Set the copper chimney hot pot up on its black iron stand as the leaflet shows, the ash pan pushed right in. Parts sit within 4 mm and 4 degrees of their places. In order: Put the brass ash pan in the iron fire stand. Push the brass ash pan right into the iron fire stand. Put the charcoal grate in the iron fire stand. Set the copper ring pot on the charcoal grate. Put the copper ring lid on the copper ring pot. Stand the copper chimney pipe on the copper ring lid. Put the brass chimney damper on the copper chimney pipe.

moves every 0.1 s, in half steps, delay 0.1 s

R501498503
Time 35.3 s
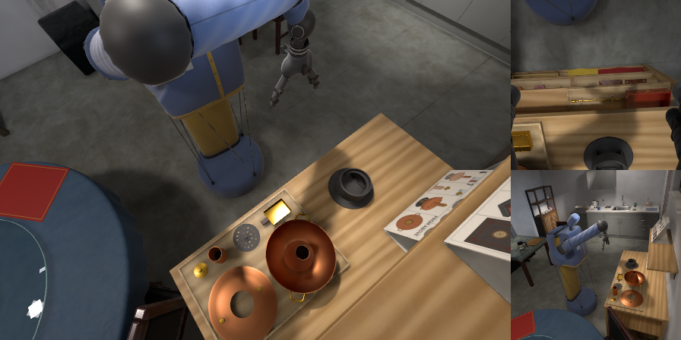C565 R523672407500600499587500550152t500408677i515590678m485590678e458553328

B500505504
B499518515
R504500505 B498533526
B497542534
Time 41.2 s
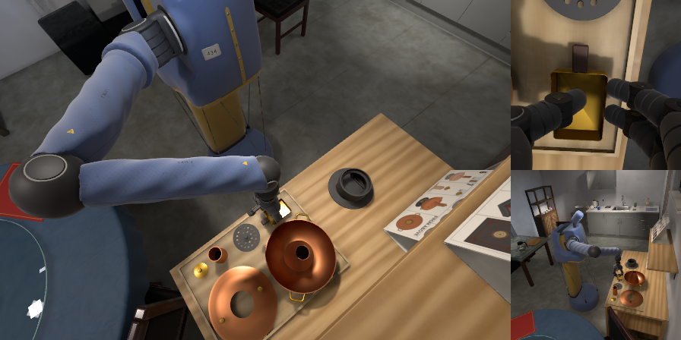C565 R496728310500600500440500580019t500479676i515520678m485520678e404590288

R490522518
R497530510
R499530504
R500524503
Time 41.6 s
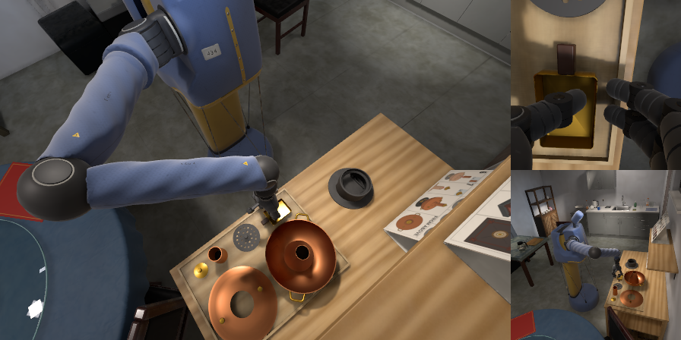C565 R494734313499600500440500580019t500479676i515520678m485520678e405594288

R499512504
Re500500500
hold
Rt500503500i500497500m500496500
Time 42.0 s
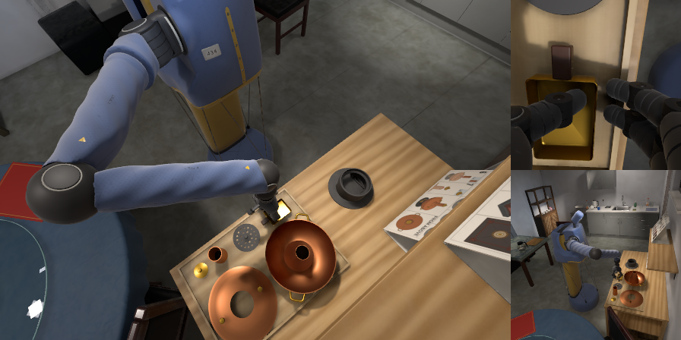C565 R494737313499600500441500580018t500479676i515519678m485520678e406595287

Rt500504500i500496500
Ri500496500m500495500
Rt500504500i500495500m500495500
Rt500504500i500495500m500495500
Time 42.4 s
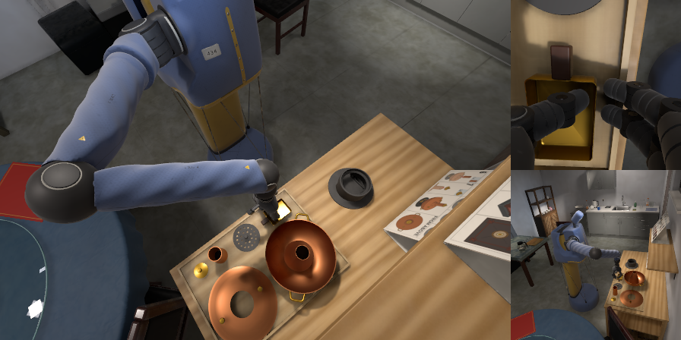C565 R494737313499600500441500580011t500482676i515516678m485516678e406595287

Rt500504500m500495500
Rt500504500i500495500m500495500
Rt500504500i500495500m500495500
Rt500499500i500495500m500496500
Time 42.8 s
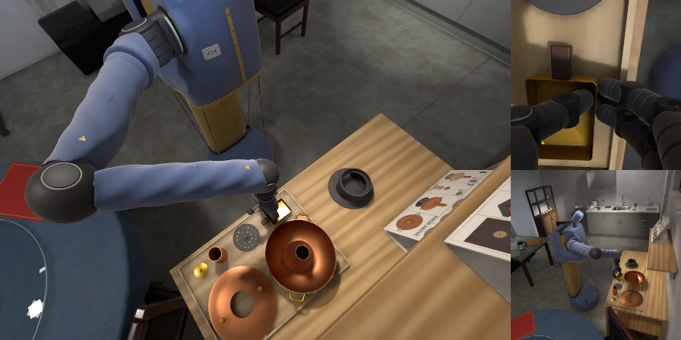C565 R494737313500600500441500580002t500486676i515511678m485510678e406595287

Rt500504498i500498498m500497498
Rt500512494i500492495m500491495
Rt500521489i500487493m500486492
Rt500522489i500485493m500484492
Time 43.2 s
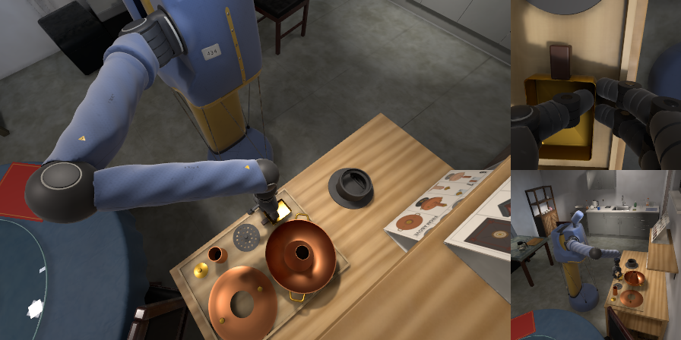C565 R494737313500600500440500580000t500488676i515509677m485508677e406595287

R502490501t500520490
R502484501m500485493
R500474503
R499468504
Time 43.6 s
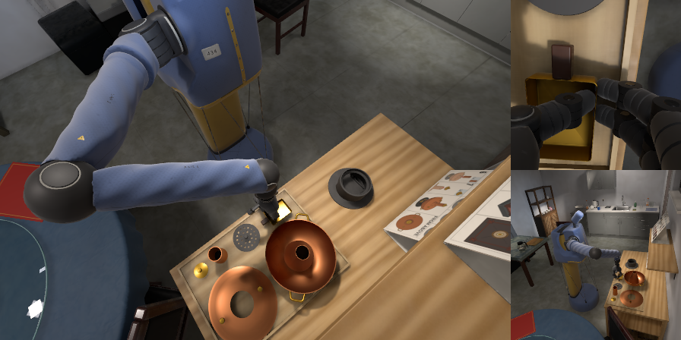C565 R494736313500600500440500580000t500489675i515508677m485508677e406594288

R499468504
R500474503
R502484501
hold
